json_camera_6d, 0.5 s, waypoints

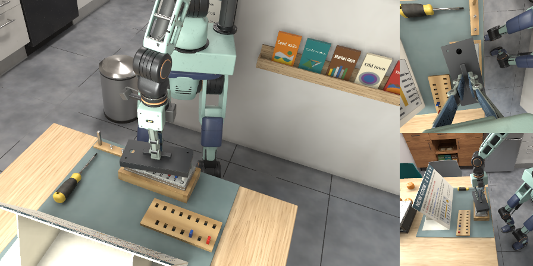R -118 46 1008, -5 70 71, 17 -69 70, 13. Base. Camera 864, 9 -73 -68
{"arm": {"position": [-0.118, 0.046, 1.008], "rotation": [-0.984, -0.154, 0.085, 0.169, -0.694, 0.700], "gripper": 0.013}, "base": [0.000, 0.000, 0.000]}

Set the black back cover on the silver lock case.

{"arm": {"position": [-0.113, 0.047, 1.013], "rotation": [-0.940, -0.272, 0.207, 0.339, -0.659, 0.672], "gripper": 0.000}, "base": [0.000, 0.000, 0.000]}
